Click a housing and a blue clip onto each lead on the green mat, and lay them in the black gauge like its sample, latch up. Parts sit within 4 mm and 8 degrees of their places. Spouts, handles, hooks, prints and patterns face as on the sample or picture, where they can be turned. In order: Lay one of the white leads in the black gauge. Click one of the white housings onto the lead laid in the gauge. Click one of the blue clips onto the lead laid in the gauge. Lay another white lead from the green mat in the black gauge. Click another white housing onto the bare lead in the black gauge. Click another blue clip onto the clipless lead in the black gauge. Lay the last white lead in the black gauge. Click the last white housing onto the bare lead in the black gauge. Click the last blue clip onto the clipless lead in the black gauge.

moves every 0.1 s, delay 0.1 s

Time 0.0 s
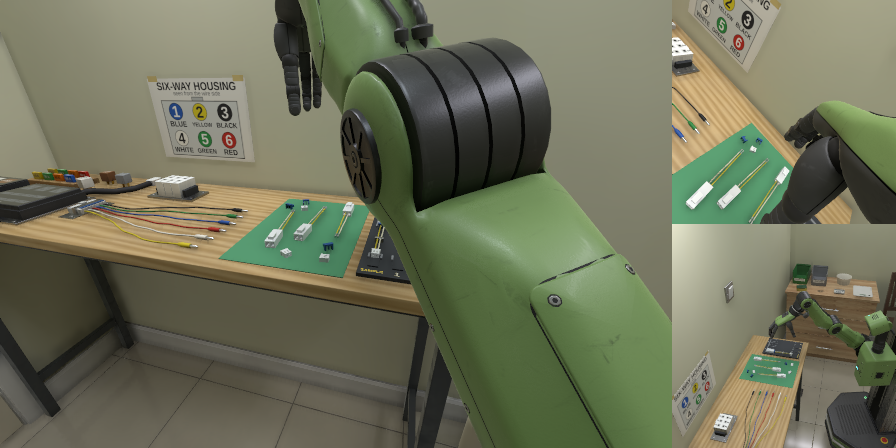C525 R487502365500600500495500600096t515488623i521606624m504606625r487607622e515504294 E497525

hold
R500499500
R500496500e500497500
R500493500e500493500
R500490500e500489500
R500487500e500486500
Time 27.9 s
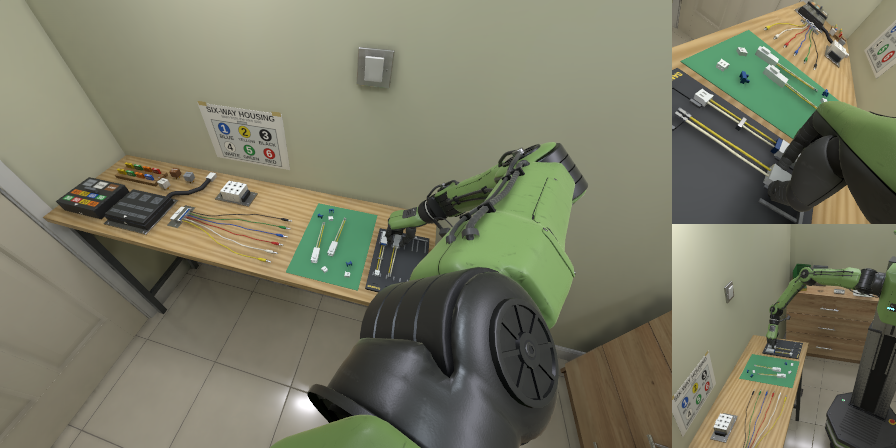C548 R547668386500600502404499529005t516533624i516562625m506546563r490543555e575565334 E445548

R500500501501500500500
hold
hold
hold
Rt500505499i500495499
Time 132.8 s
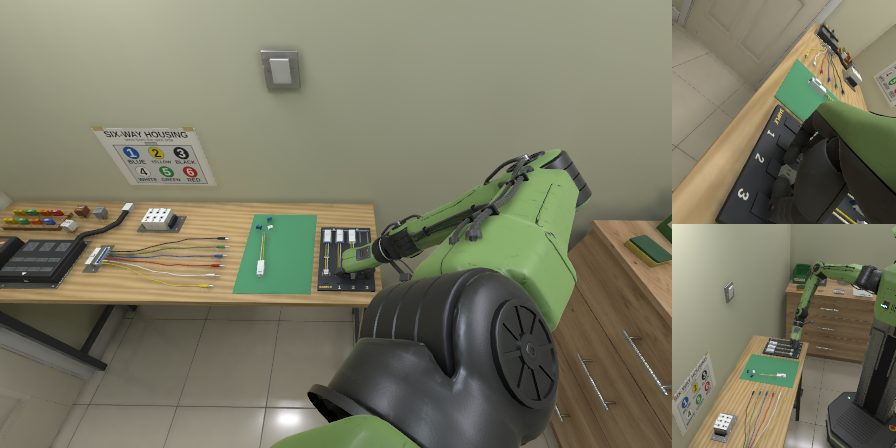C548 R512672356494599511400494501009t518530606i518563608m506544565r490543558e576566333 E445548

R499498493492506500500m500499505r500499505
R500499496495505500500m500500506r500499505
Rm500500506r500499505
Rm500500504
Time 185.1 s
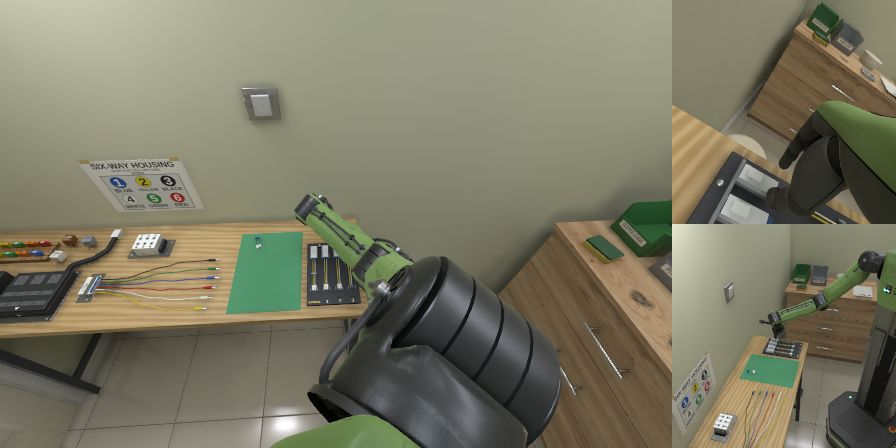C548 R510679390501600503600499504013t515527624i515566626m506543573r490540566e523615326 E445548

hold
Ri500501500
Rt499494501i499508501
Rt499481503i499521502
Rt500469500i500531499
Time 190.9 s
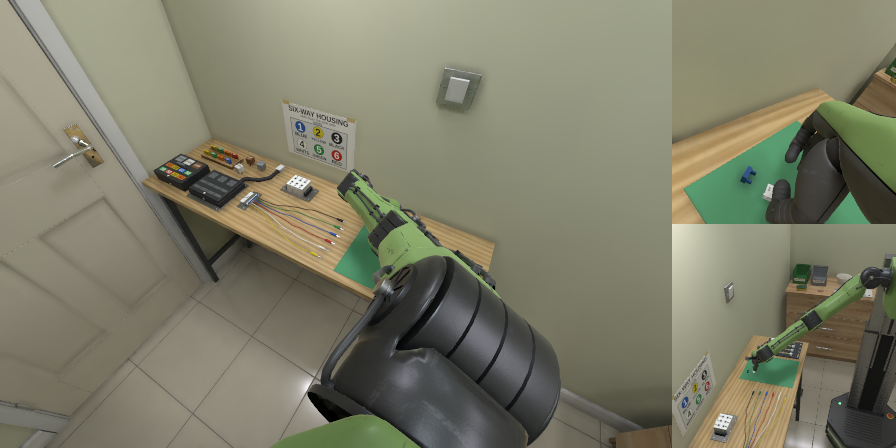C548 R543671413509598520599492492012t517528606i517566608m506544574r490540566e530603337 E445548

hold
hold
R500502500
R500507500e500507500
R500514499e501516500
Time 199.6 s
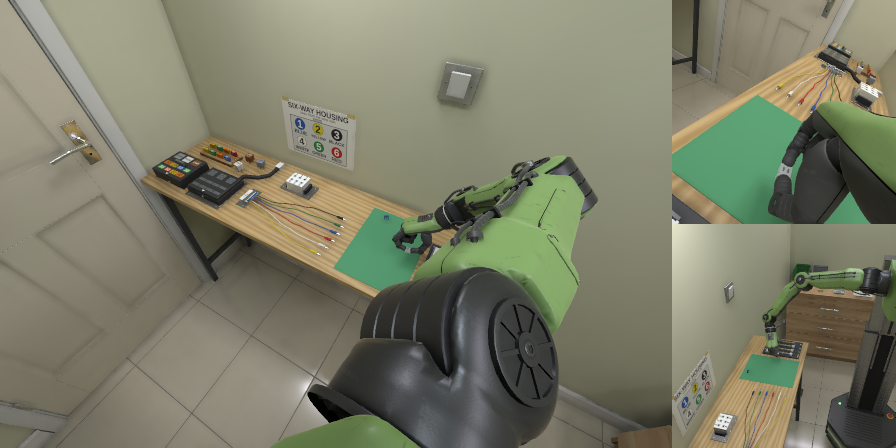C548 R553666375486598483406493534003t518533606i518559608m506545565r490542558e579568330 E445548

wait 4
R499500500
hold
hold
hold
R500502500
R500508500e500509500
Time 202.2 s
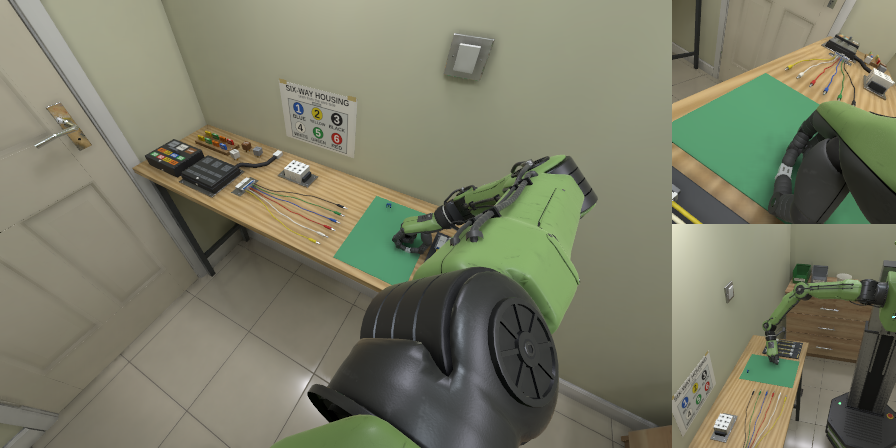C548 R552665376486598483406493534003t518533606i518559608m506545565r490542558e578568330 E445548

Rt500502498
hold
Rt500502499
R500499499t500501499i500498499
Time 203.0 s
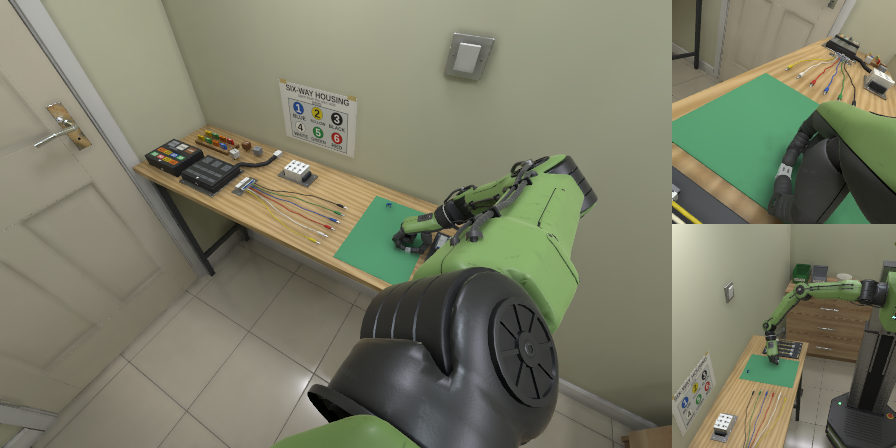C548 R552665376486598483406493534006t518532606i518560609m506545565r490542558e578568330 E445548

Rt499495500i499506499m500499503r500499502
Rt500497500m500499505r500499505
Rt500499500m500500506r500499505
Rm500500505r500499504
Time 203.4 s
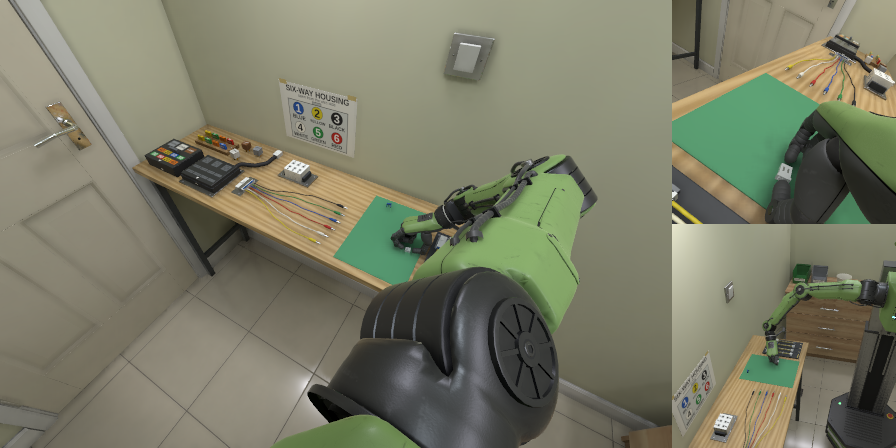C548 R552665376486598483406493534013t517527606i517566607m506544569r490541562e578568330 E445548

Rr500499503
Rm500500502
hold
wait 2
R500494500e500494500
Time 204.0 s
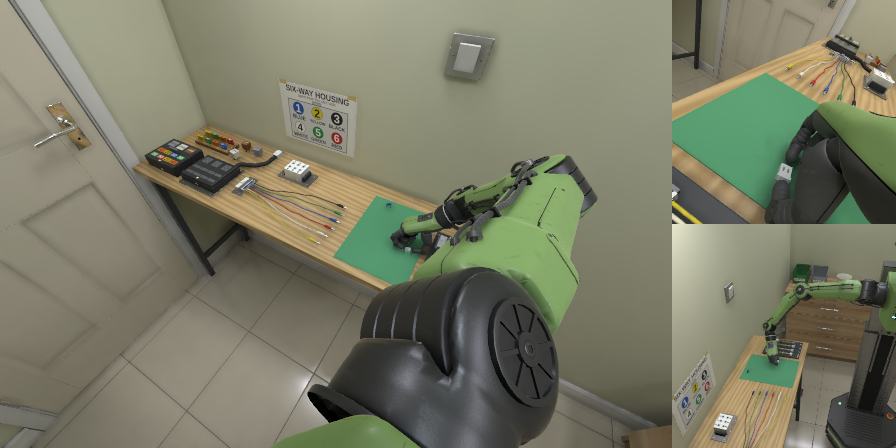C548 R552665376486598483406493534013t517527606i517567607m506544574r490540566e578568330 E445548

R500485500e500485500
R499478499e500479500
R499475499e500477500
R500477499e500478500
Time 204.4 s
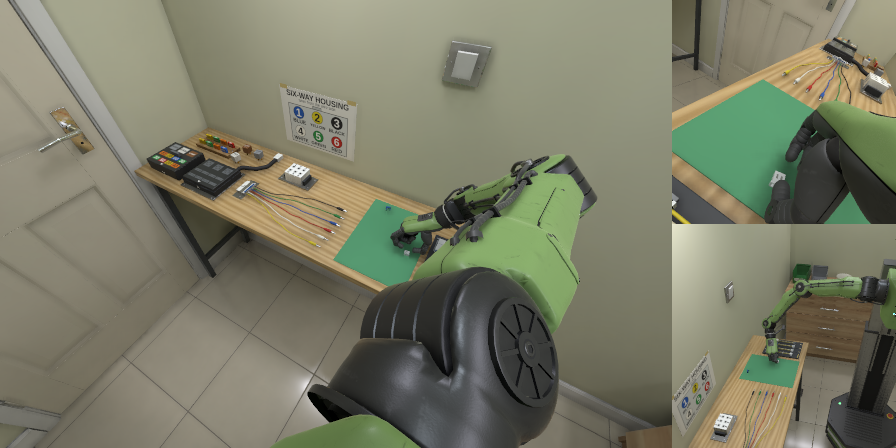C548 R552665376486598483406493534013t518527606i517567607m506544574r490540566e578567330 E445548

R500484499e501483499
R500493499e501492499
hold
hold
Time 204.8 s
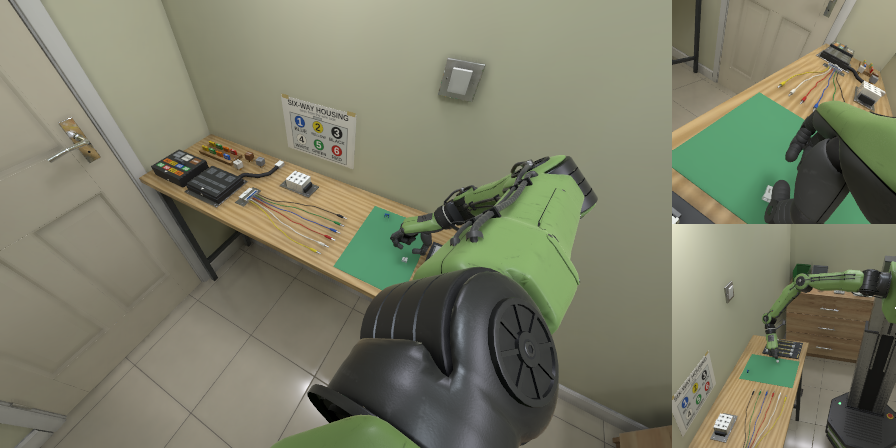C548 R552666375486598483406493534013t518527606i517567607m506544574r490540566e578568330 E445548

hold
hold
B500500497
B500500487
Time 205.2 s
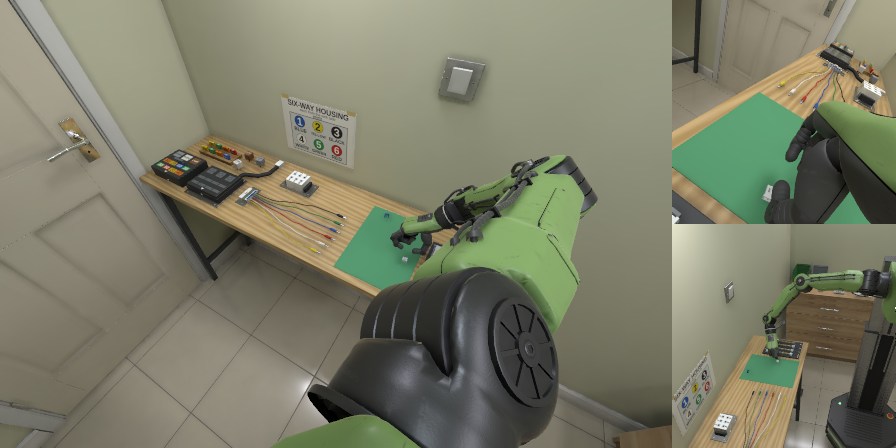C548 R553665375486598483406493534013t518527606i517567607m506544574r490540566e579568330 E445548

B500500472
B500500457
R502500499 B500500445
R502500499 B500500436
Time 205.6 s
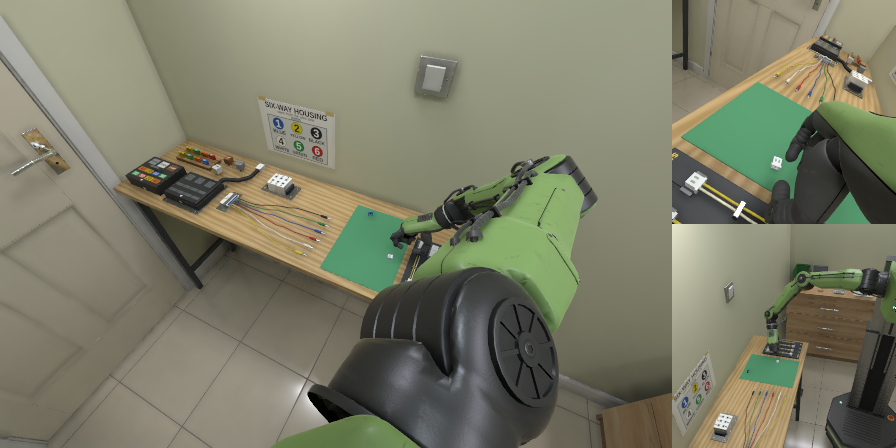C548 R553665375487598483406493534013t518527606i517567607m506544574r490540566e579568330 E445548

R502500499500501500500 B500500429
B500500425
B500500425
B500500428
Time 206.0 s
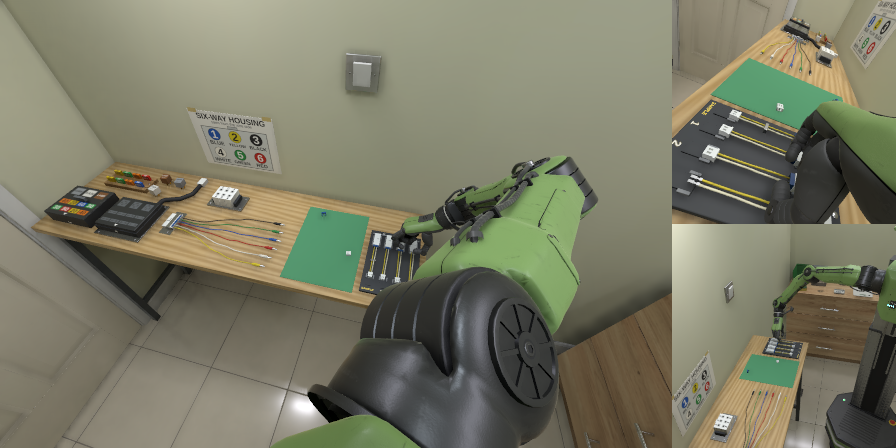C548 R553666375486598483407493535013t518527606i517567607m506544574r490540566e579568330 E445548

B500500435
R499499500 B500500443
B500500455
B500500468
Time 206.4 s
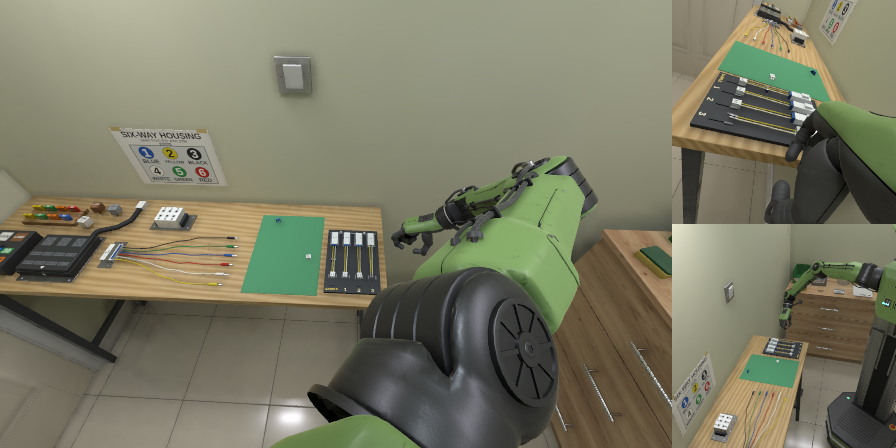C548 R553666375486598483407493535013t518527606i517567607m506544574r490540566e578569330 E445548

R498499500 B500500483
hold
R497500500
R498500500
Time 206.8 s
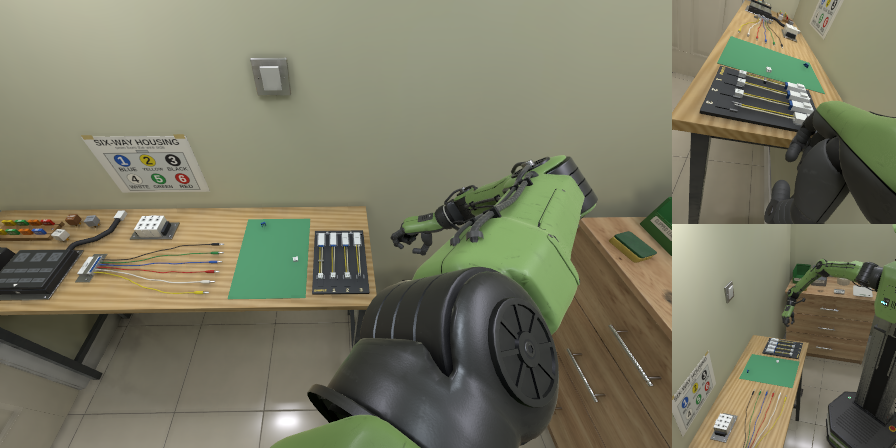C548 R553666376486598483407493535013t518527606i517567607m506544574r490540566e579568330 E445548

hold
hold
R491502503501501499500t500501500
R481504507502503499500t500503499i500498499
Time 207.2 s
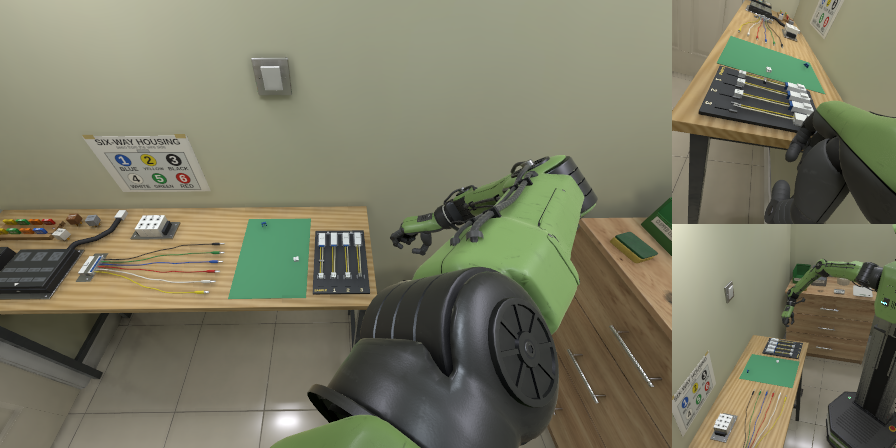C548 R552666376486598483407493535013t518527606i517567607m506544574r490540566e578568330 E445548

R470505511504505498500t500502500i500498500
R463506512505507498500t500502500i500498500
R458505511506508498500t500504499i500496499m500500497r500501498
R458505508507509499500t499500500i500499500m500500501r500501500
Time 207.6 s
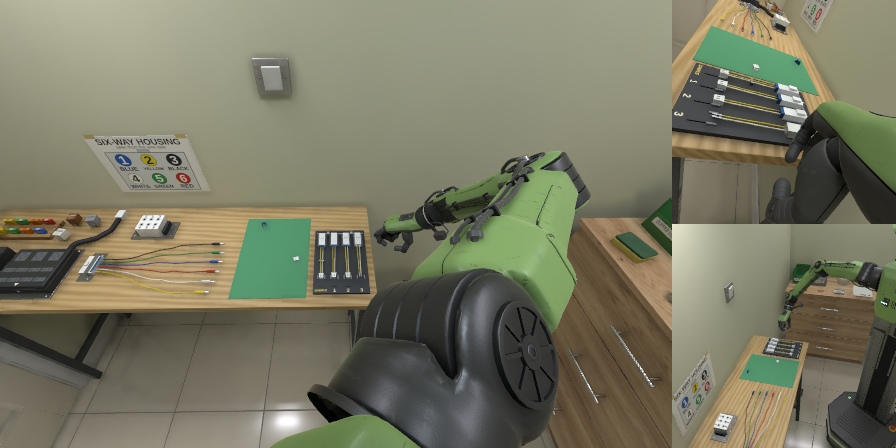C548 R537668381488599491410493543009t518530606i518564607m506544573r490540565e576568332 E445548

R459504506507511500500t500502499i500497499m500500499r500500499
R461503504507512501500t500498501i500501501m500500502r500499501
R462501502508512501500
R465500500508513502500r500500501
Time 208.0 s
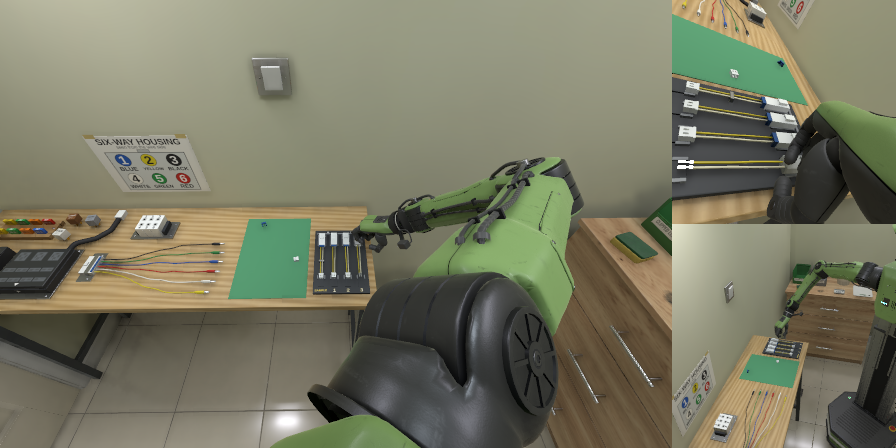C548 R520669383487599504419488557008t517530606i518564607m506543574r490540565e577571331 E445548

R467499498507514503500
R468499498507515503500
R470498497506516502500
R470498496505517502500
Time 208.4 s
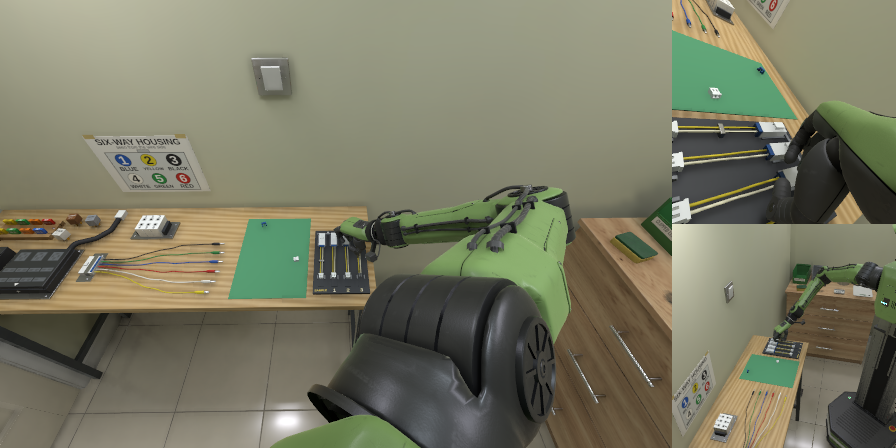C548 R506669383486598516433479572009t517530606i518564608m506544574r490540566e577583325 E445548

R470499496504517502500
R469499496502517502500
R468499496500517501500
R466499496498516500500
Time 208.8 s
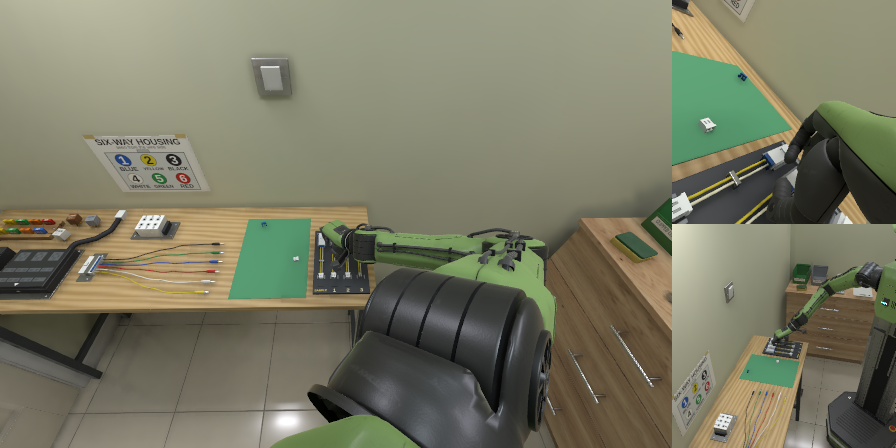C548 R493668381489597522454475585009t517530606i518564608m506544574r490540566e571602316 E445548

R463498494496516499500
R463496493493514498500
R465495493492512497500
R469494494492509497500
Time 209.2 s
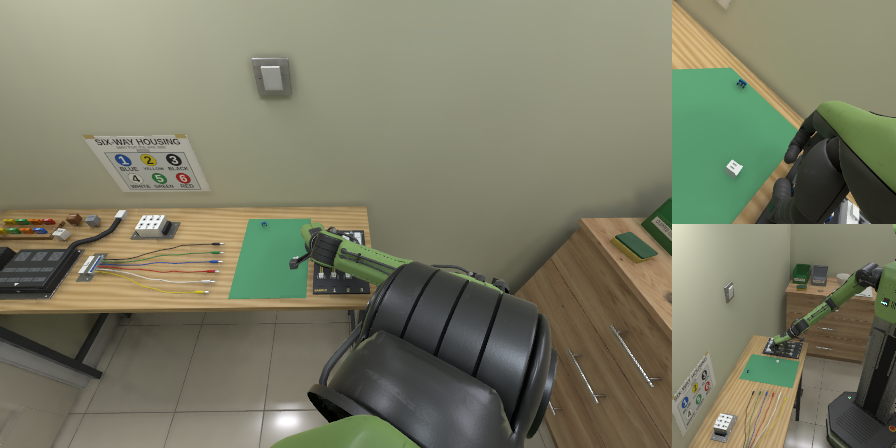C548 R478667378495599515472484595009t517530606i518564608m506544574r490540566e552619310 E445548

R475494494493506498500
R482495495494504498500
R491497497
R497499499499501500500
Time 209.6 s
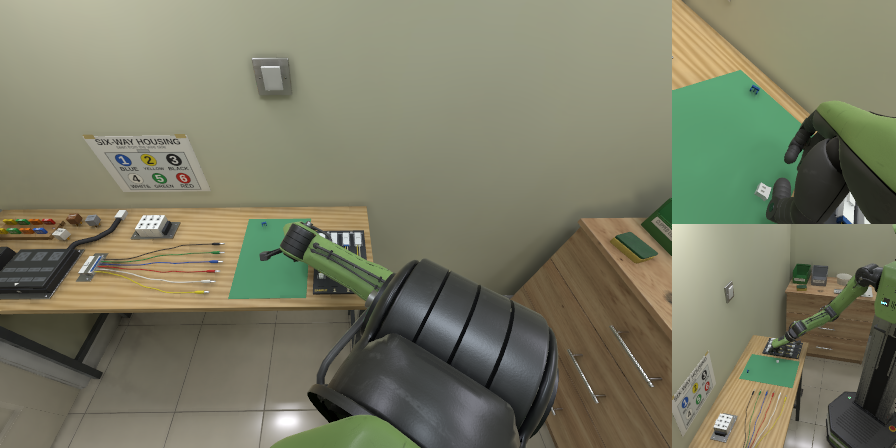C548 R470665376498600508478492597009t517530606i518564608m506544574r490540566e541623310 E445548

hold
hold
hold
hold
R501501501
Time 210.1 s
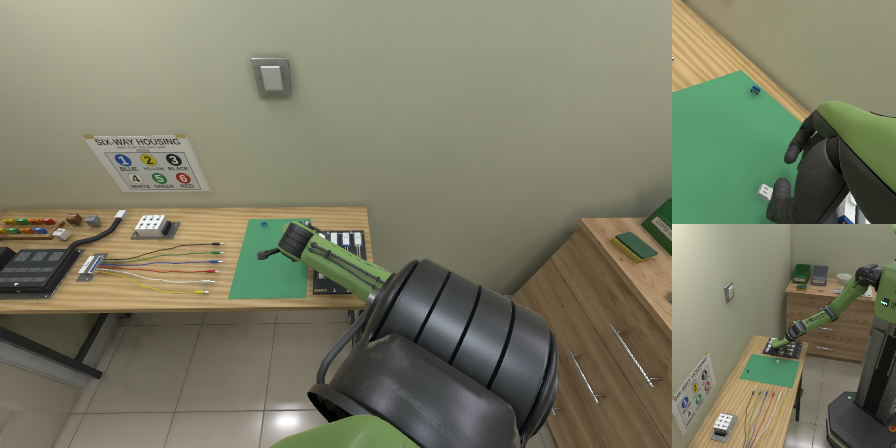C548 R470665376498600507479492597009t517530606i518564608m506544574r490540566e540624310 E445548

hold
hold
hold
R500502500
R500508500e500509500
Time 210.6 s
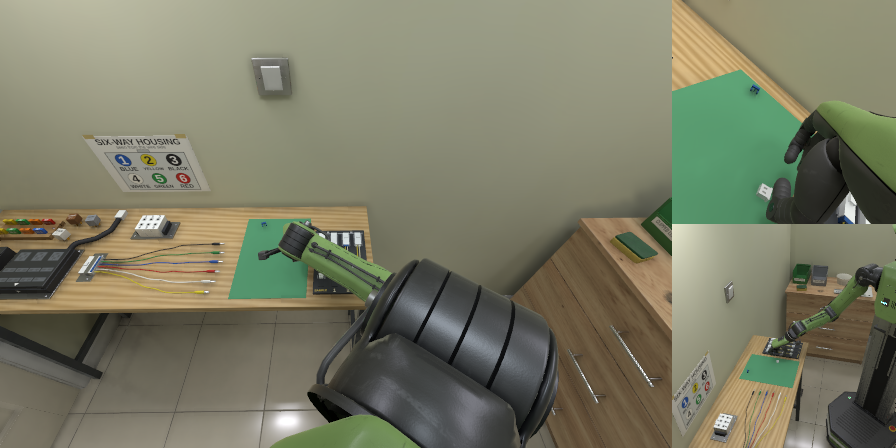C548 R470665376498600507479492597009t517530606i518564608m506544574r490540566e540624310 E445548

R500517500e500518500
R500523500e500523500
R500524500e500523499
R500521499e500522500
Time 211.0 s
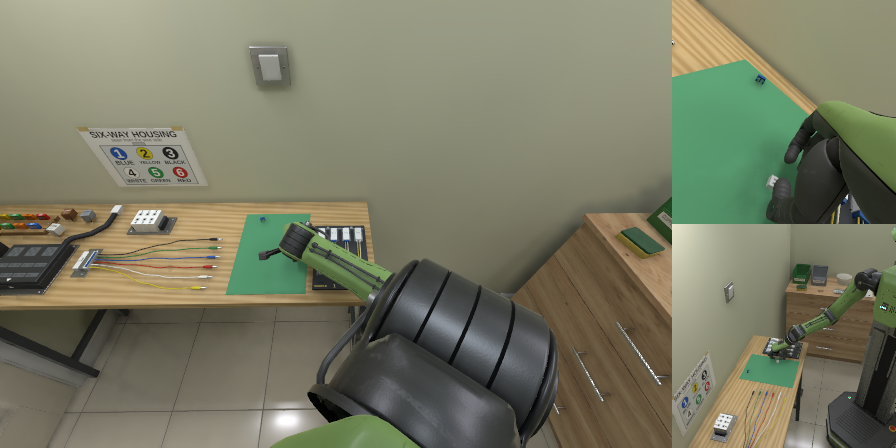C548 R470666376498600507479492597009t517530606i518564608m506544574r490540566e540624310 E445548

R500514499e500517500
hold
hold
hold
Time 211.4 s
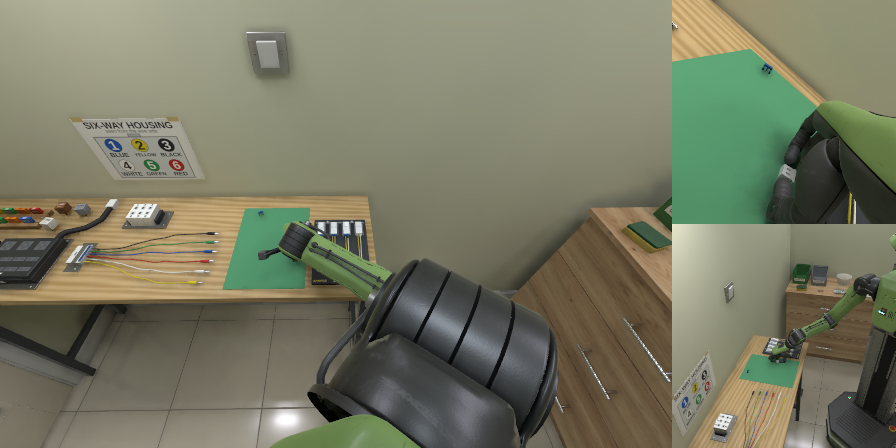C548 R470665376498600508479492597009t517530606i518564608m506544574r490540566e540624310 E445548

hold
Rt500501500i500498500
Rt500505500i500495500
hold
Ri500495500
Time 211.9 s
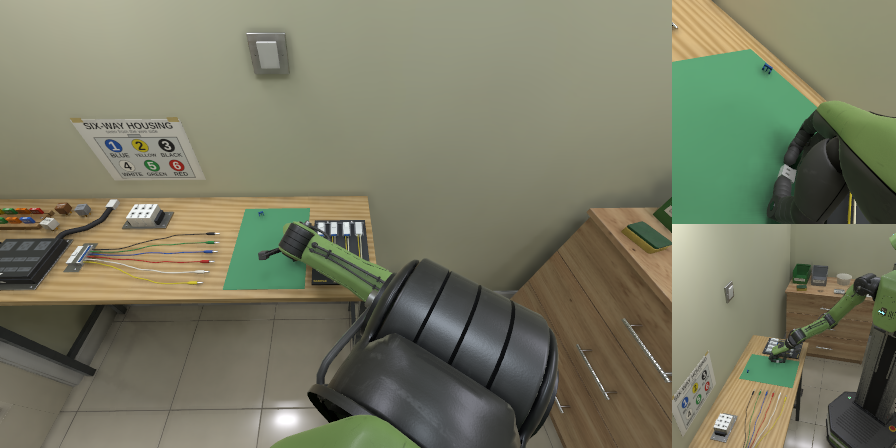C548 R470665376498600507479492597004t517533606i518561608m506544574r490540566e540624310 E445548

Ri500495500
Rt500498500i500499499
Rt501500499i501497498m500500498r500500499
Rt501504497i501495496m500500497r500500497
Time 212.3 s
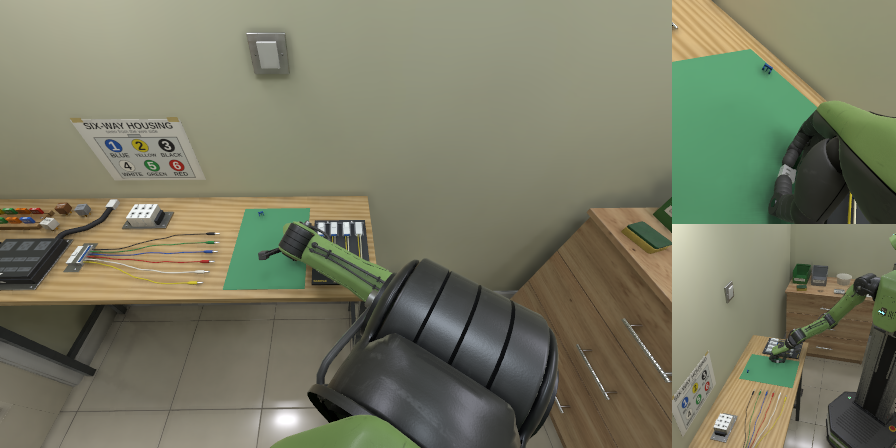C548 R470665376498600507479492597003t517532606i518559608m506544574r490540566e540624310 E445548

Rt501506497m500500497
Rt500507498i501494498m500500497r500500497
Rm500500497r500500497
Rm500500497
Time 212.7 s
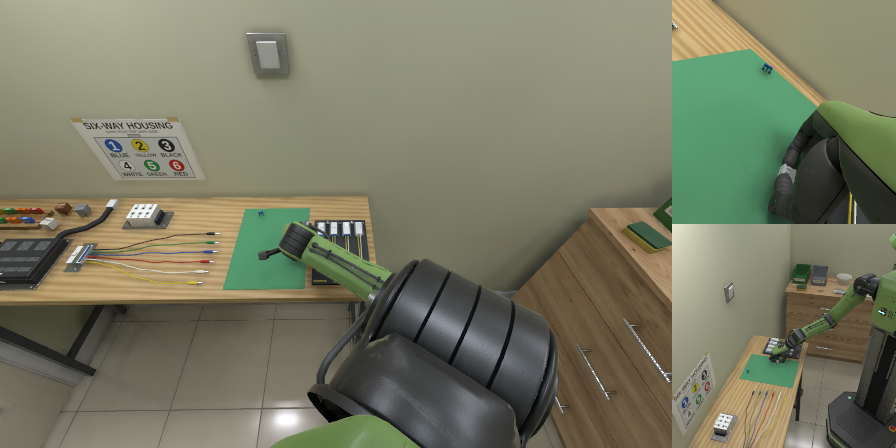C548 R470665376498600507479492597002t518534606i519558608m507544570r490540562e540624310 E445548

Rt501507497i501493497m500500497r500500497
hold
R500497500m500500497r500501497
R500490500e500491500
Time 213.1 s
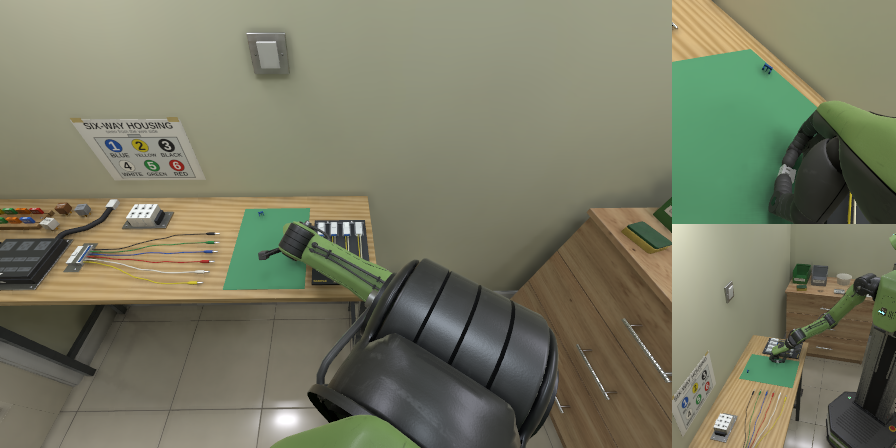C548 R470665376498600508479492597002t518534606i518558608m507544566r490541558e540624310 E445548

R500481500m500500497r500501498e500482500
R500475500e500477501
R500474500e500477501
R500477500m500501499r500501499e500478500
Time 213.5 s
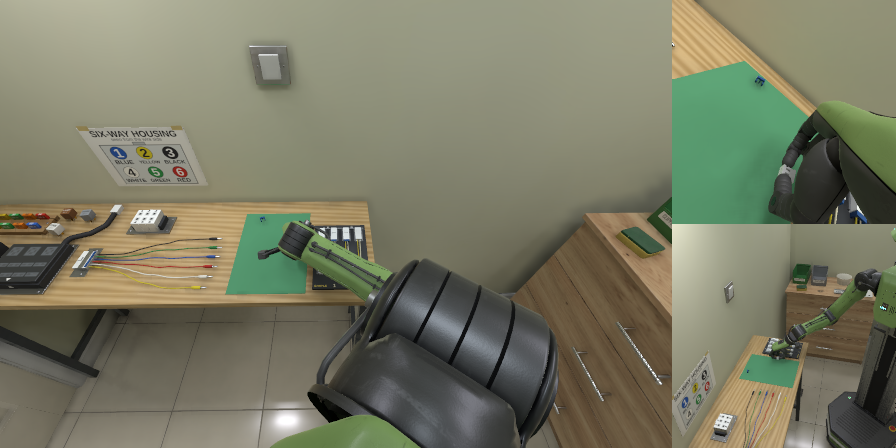C548 R470664376498600508479492597002t518534606i518558608m507544563r490542557e540624310 E445548

R500484501e500480499
hold
R500499500
R500500499
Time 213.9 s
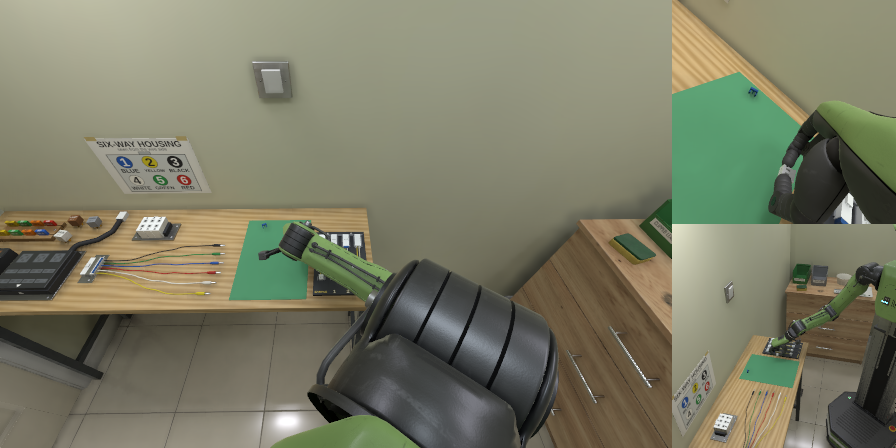C548 R470665376498600507479492597002t518534606i518558608m507545563r490543556e540624310 E445548

hold
hold
R506503496502497500500
R513507491504493501500
R521509488505490501500
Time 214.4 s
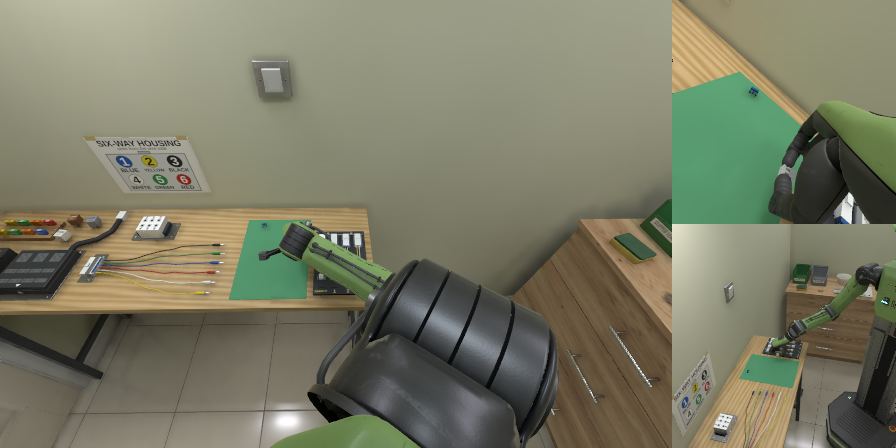C548 R472666375498600509476491597002t518534606i518558608m507545563r490543556e546623308 E445548

R525509487506488501500
R528508487506485501500
R528505487506483500500
R526503488505482500500
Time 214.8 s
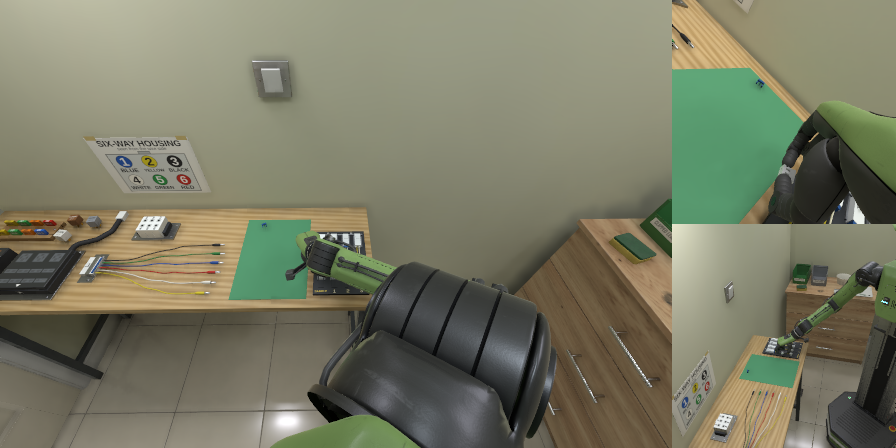C548 R482669370494598517458482589002t518534606i518558608m507545563r490543556e564614308 E445548

R524502489503482499500
R522501490502482499500
R520500491501482498500
R519501492500482498500
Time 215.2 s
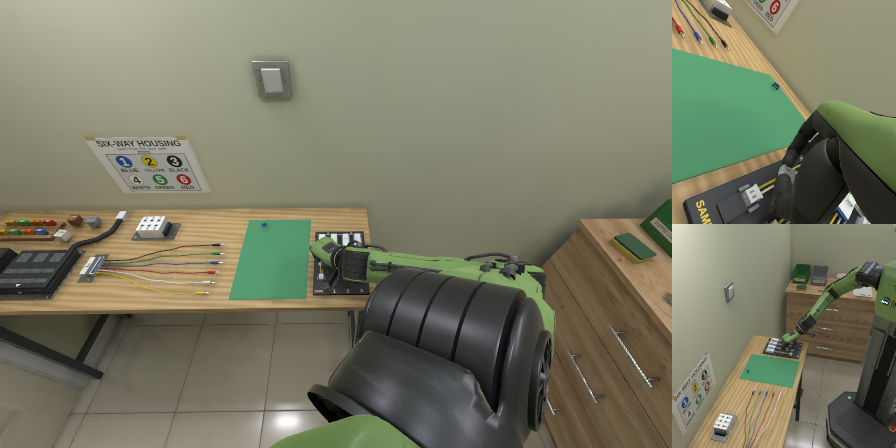C548 R492670366490598520436479574002t518534606i518558608m507545563r490543556e577598313 E445548

R517501492499482498500
R516500493499482497500
R516500493498483497500
R516501493497483497500
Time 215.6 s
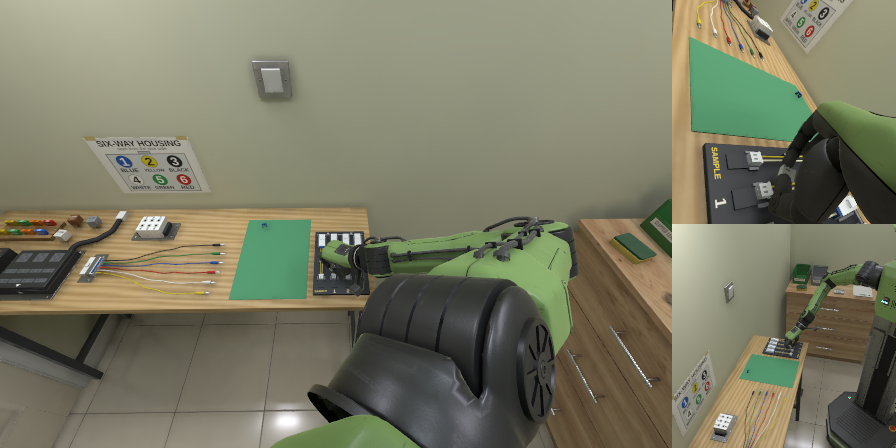C548 R499670363489598516418482554002t518534606i518558608m507545563r490543556e580583321 E445548

R516501494497482497500
R516501494497482496500
R517501494497483496500
R518501495497483497500
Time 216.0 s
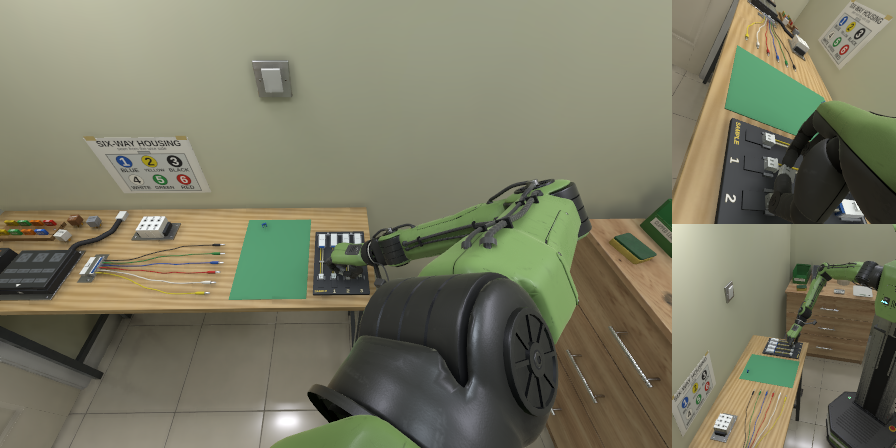C548 R506671360491599509406488531002t518534606i518558608m507545563r490543556e579572329 E445548

R519501495497483498500
R519500495497484498500
R518500495498486498500
R514500496498489499500
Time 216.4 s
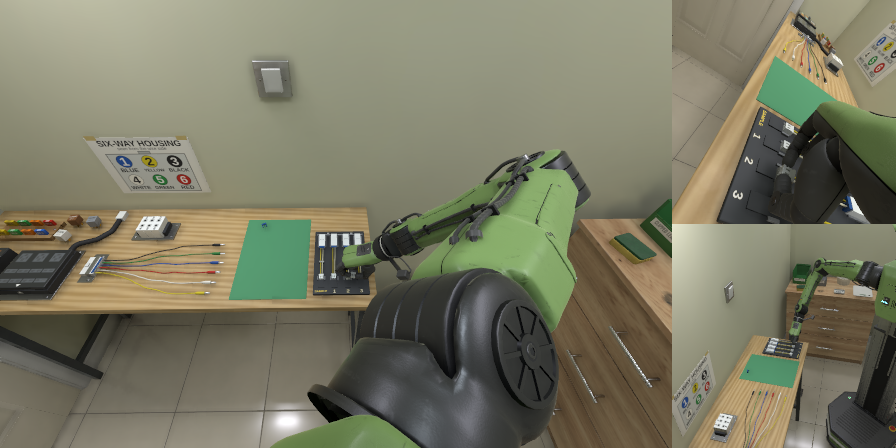C548 R514671357492600503401492508002t518534606i518558608m507545563r490543556e576565333 E445548

R511500497499492499500
R506500498499495500500
hold
hold
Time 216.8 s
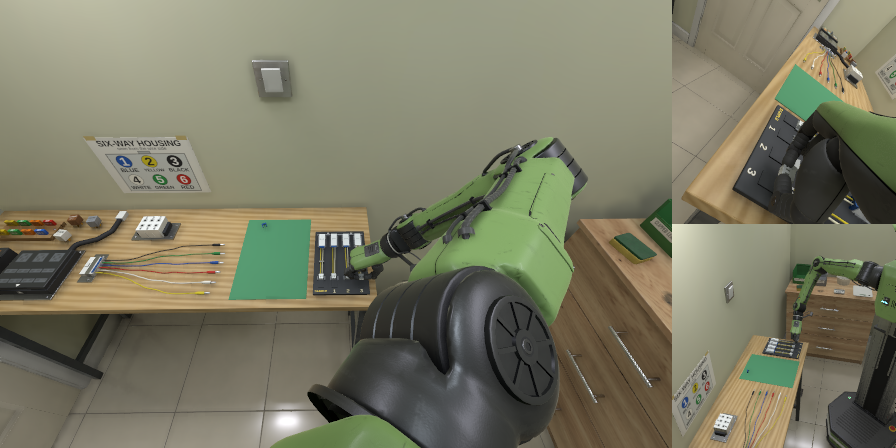C548 R518672356492600501400492498002t518534606i518558608m507545563r490543556e575564334 E445548

hold
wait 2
R500504500e500504500
R500511500e500511500
R500516500e500515500
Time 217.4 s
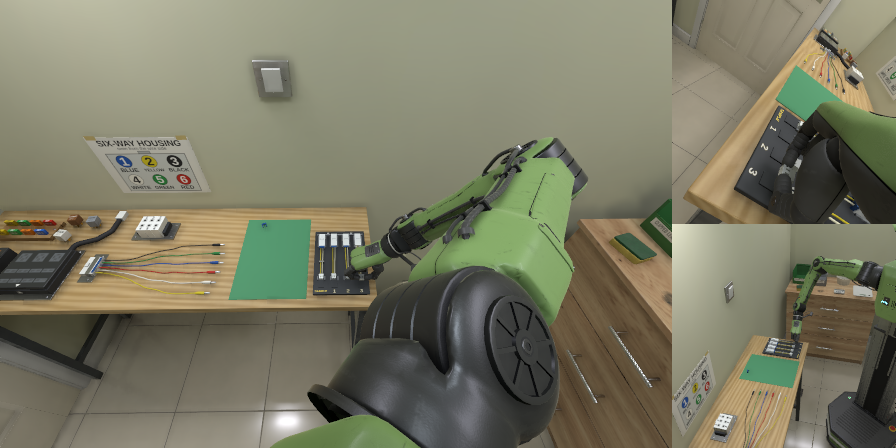C548 R518672356492600501400492498002t518534606i518558608m507545563r490543556e575565335 E445548

R500513501e500513500
hold
hold
hold
